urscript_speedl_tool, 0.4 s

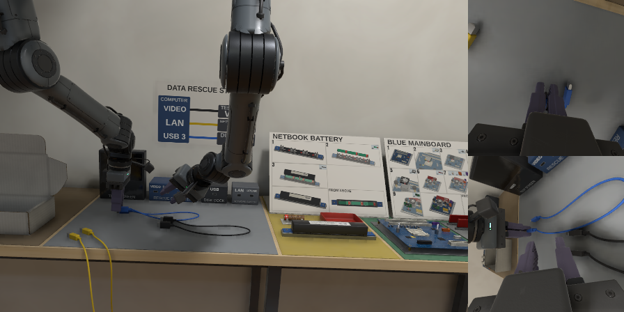R -170 309 934, -65 54 54, 71 69 16, 29. L -342 373 986, -8 100 3, -7 -3 100, 8. Base. Camera 411, 1 19 98, 100 -5 0

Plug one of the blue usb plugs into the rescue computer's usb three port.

speedl(in_tool([0.000, 0.000, 0.000, 0.00, 0.00, 0.00]), a=5) # right
rq_move(176) # right
speedl(in_tool([-0.058, -0.001, -0.033, -0.50, -0.28, 0.86]), a=5) # left
rq_move(254) # left
set_base([0.000, 0.000, 0.000])
